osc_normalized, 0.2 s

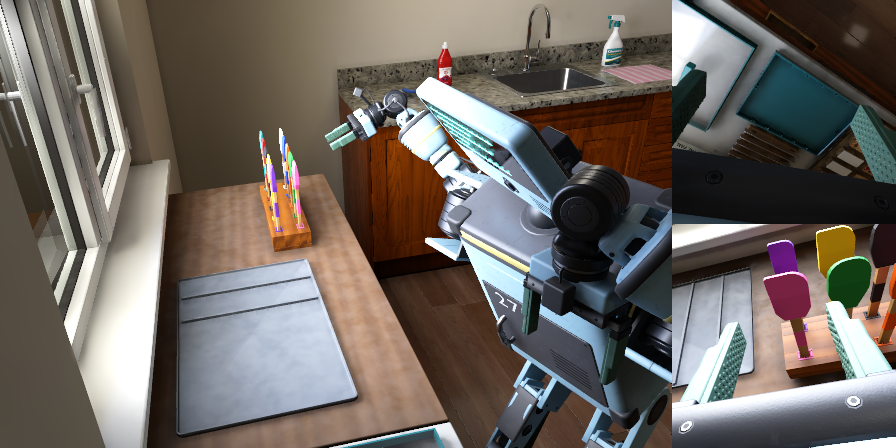R 67 -791 311, 85 -32 -41, -35 -94 0, 62. L 353 238 385, 0 0 -100, 0 100 0, 110. Base. Camera 908 603 903, -45 -76 -47, -84 54 -6

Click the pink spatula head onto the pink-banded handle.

done
